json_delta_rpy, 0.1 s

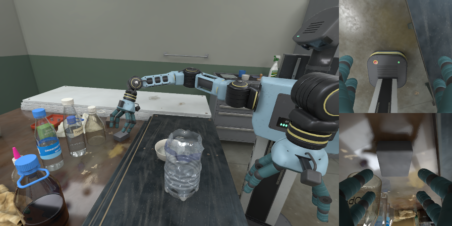R 298 -704 61, 50 -3 -87, 7 100 0, 60, tips 19 -38 131, 19 38 131, -19 39 131, -19 -39 131. L 467 -86 151, 0 0 -100, 0 -100 0, 112, tips 19 66 131, 19 -66 131, -19 -66 131, -19 66 131. Camera 813 -192 440, -82 -41 -39, -46 89 4

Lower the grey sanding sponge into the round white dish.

{"right": {"position": {"x": 1.8, "y": -0.7, "z": -4.6}, "grip": 0.55}}
